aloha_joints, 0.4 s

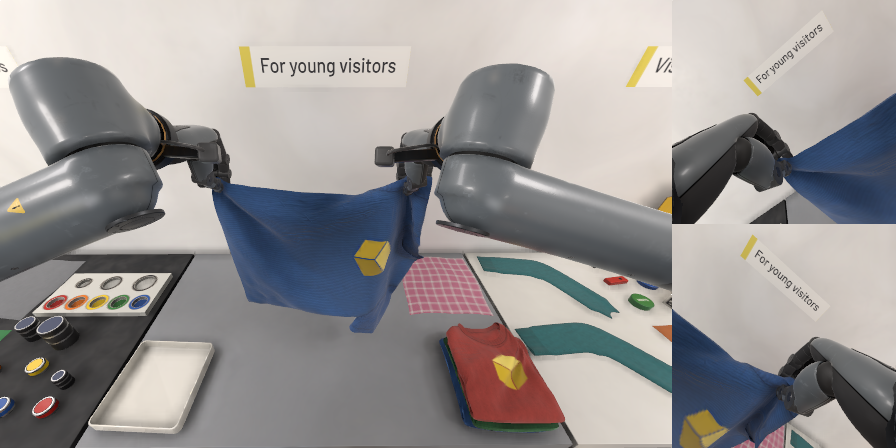R joints 68 69 -40 136 50 -93 73, 541 -120 1261, 34 -1 -94, 94 1 34, 0, tips 16 44 121, 24 57 124, 6 56 124, -13 51 121. L joints 50 79 -22 138 55 -85 65, 540 194 1266, 35 0 -94, -94 0 -35, 0, tips 16 -45 121, 24 -57 124, 6 -56 123, -13 -52 121. Torso joints 697. Base. Head 0 35. Camera 138 0 1469, 82 0 -57, 0 -100 0
[0.881, 1.383, -0.390, 2.404, 0.956, -1.483, 1.136, 0.00, 0.016, -0.045, 0.121, 0.024, -0.057, 0.124, 0.006, -0.056, 0.123, -0.013, -0.052, 0.121, 1.179, 1.198, -0.701, 2.373, 0.873, -1.622, 1.280, 0.00, 0.016, 0.044, 0.121, 0.024, 0.057, 0.124, 0.006, 0.056, 0.124, -0.013, 0.051, 0.121, 0.697, 0.000, 0.000, 0.000, 0.001, 0.612]

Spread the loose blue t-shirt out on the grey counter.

[0.886, 1.382, -0.388, 2.403, 0.961, -1.486, 1.134, 0.00, 0.021, -0.071, 0.106, 0.022, -0.037, 0.115, 0.006, -0.048, 0.120, -0.013, -0.052, 0.121, 1.442, 1.387, -0.980, 2.399, 0.987, -1.444, 1.390, 0.00, 0.022, 0.070, 0.107, 0.022, 0.038, 0.116, 0.006, 0.046, 0.120, -0.013, 0.051, 0.121, 0.695, 0.000, 0.000, 0.000, 0.001, 0.614]
